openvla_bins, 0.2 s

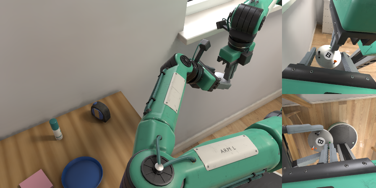R 291 -62 875, -1 69 72, 80 -42 42, 5. L 260 -54 881, 77 8 63, 45 65 -62, 74. Camera 1645, 0 -69 -73

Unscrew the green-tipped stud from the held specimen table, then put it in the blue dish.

128 128 128 130 80 78 0 128 128 128 128 128 128 149
